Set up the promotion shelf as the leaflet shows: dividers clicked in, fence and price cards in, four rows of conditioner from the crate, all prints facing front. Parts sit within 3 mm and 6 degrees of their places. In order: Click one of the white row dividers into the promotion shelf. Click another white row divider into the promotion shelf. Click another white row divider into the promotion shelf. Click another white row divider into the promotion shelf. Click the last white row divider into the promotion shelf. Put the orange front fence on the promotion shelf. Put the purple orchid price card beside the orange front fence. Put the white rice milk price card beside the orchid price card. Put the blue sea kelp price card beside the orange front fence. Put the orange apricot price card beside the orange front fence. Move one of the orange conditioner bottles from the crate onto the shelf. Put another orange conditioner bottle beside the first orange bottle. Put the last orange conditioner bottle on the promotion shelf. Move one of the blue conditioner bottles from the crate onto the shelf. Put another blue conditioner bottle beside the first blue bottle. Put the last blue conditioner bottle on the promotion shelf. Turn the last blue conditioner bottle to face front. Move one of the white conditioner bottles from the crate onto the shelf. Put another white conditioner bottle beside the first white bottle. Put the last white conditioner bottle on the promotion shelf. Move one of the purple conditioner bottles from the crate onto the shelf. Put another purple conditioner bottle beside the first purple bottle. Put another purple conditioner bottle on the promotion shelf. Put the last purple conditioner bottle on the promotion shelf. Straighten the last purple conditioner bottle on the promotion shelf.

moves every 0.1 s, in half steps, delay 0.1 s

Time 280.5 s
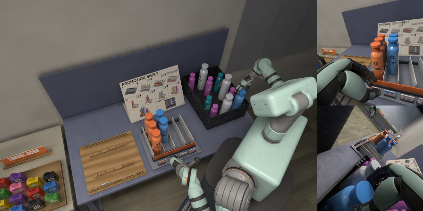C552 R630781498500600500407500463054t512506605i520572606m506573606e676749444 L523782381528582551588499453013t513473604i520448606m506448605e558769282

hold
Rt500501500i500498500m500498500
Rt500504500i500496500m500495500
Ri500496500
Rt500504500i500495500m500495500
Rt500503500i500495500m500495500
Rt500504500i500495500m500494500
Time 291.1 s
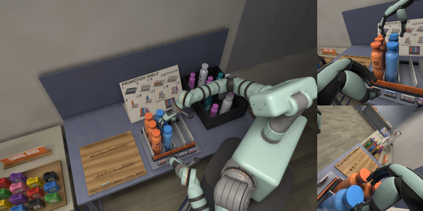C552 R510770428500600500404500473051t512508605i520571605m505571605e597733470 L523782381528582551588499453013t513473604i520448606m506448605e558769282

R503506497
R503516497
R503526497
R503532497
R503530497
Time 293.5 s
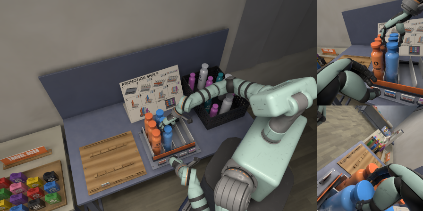C552 R510780427500600500404500473038t512513605i520564605m505564605e597735469 L523782381528582551588499453013t513473604i520448606m506448605e558769282

Re471410524
Re468412515
Re465420503
Re465420497
R503494499e475446494
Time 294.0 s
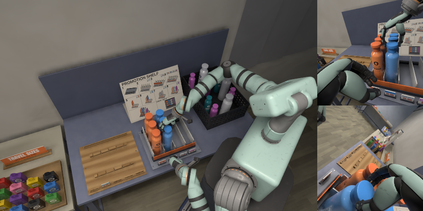C552 R510780427500600500404500473038t513513605i521564605m505564605e589711475 L523782381528582551588499453013t513473604i520448606m506448605e558769282

R503492499e490478497
R503490499500504500500
R503486499500512500500
R503486499500526500500
R503490499500540500500
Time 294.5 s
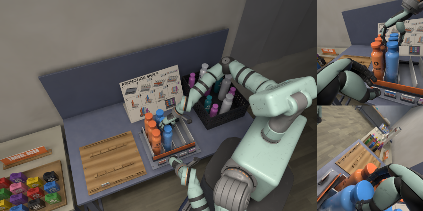C552 R510779428500600500402500480038t513513605i521564605m505563605e586704474 L523782381528582551588499453013t513473604i520448606m506448605e558769282

R503494499500554500500
R501492498500566500500
R501492496502572501500
R501494496502576501500e462518469
R501494498500578500500
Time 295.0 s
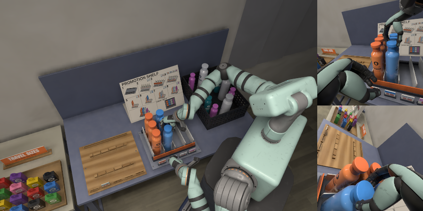C552 R511778428501600499408501538038t513513605i521564605m505563605e583711471 L523782381528582551588499453013t513473604i520448606m506448605e558769282

R503494499502578501500
R503494497503576499500e450500452
R503494499503574499500
R503494499502560501500
R503494499500542500500
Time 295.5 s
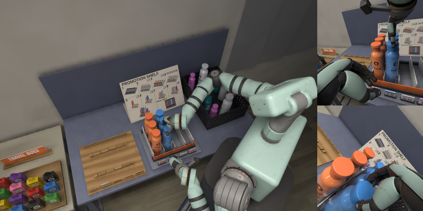C552 R510778428500600499456500590038t513513605i521564605m505563605e572713460 L523782381528582551588499453013t513473604i520448606m506448605e558769282

R504494495501530498500e473476474
R504498489501526498500e442392446
R504498493499528497500e423320395 Le499500502
R502488507501538498500e440344373
R498484506502544501500e465414388
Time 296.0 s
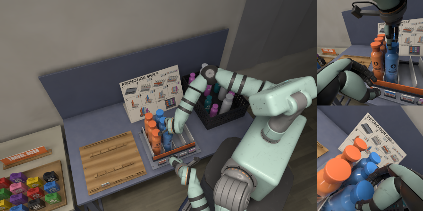C552 R511780427501600500485501599038t513513605i521564605m505563605e559692445 L523782382528582551588499453013t513473604i520448606m506448605e558769283

R499486502499536502500e482462427
R501490503498522499500e492484460
R503492503500510500500
hold
hold
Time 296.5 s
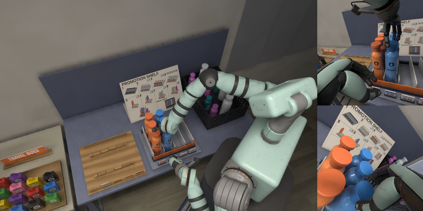C552 R510778427499600500509500600038t513513605i521563605m505563605e554680427 L523782381528582551588499453013t513473604i520448606m506448605e558769283

hold
R503494499500502500500
R504494501500504500500
R506494502500506500500e496502492
R505496504500506500500e497498489
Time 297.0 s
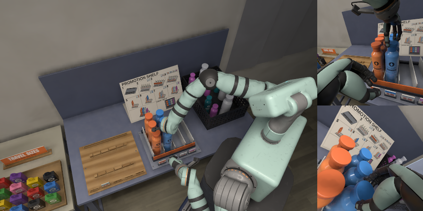C552 R511778428500600500511500599038t513513605i521563605m505563605e553680426 L523782381528581551588499453013t513473604i520448606m506448605e558769282

R503496503500506500500e499498491
R504494501500506500500e498500493
R504496501500506500500e500498494
R504498501
R504502499
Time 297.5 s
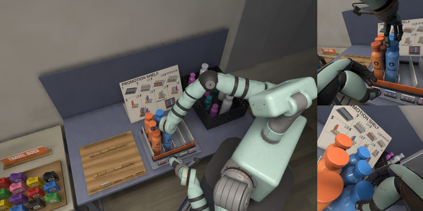C552 R511779428500600500517500599038t513513605i521564605m505563605e553680424 L523782381528582551588499453013t513473604i520448606m506448605e558769282

R504504499
R504502501
R504500501
hold
hold
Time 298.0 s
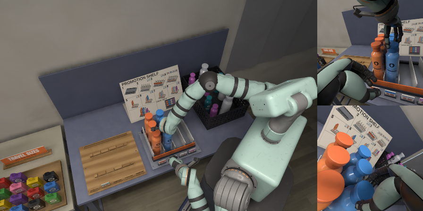C552 R511780428500600500517500599038t513513605i521564605m505563605e553681424 L523782381528582551588499453013t513473604i520448606m506448605e558769282

R502502501t502522495i498489498m500490497
Rt501508499i499496499m500496499
Rt500499500i500501500m500501500
Rt500499500i500501500
Rt500499500i500502500m500502500
Rt500498500i500502500m500502500
Rt500495500i500506500m500506500
Rt500493500i500508500m500509500
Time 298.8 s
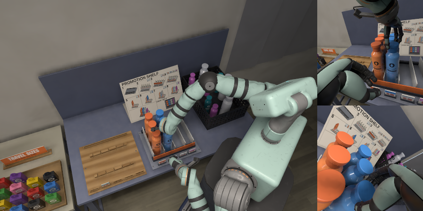C552 R511781428500600500517500599044t513510605i520566605m505566605e553682424 L523782381528582551588499453013t513473604i520448606m506448605e558769282

Rt500496500i500506500m500506500
Rt500499500i500502500
R503494499
R503484499
R504474501
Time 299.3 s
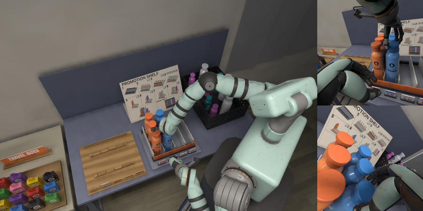C552 R511780428500600500517500599055t513505605i520573605m505573606e553682424 L523782381528582551588499453013t513473604i520448606m506448605e558769282

R504462501
R505456504
R512468514
R520484530500498500500
R530492552500494500500
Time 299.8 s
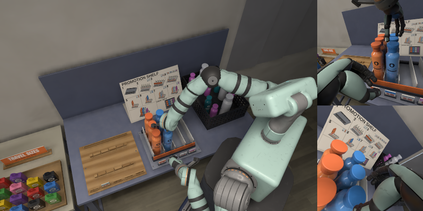C552 R512772429500600500517500599055t513505605i520573605m505573606e555674425 L523782381528581551588499453013t513473604i520448606m506448605e558769282

R538496571500492500500e524484562
R549498589500492500500e536488585
R555498602500490500500
R558496607500488500500
R559496605500486500500e560492587
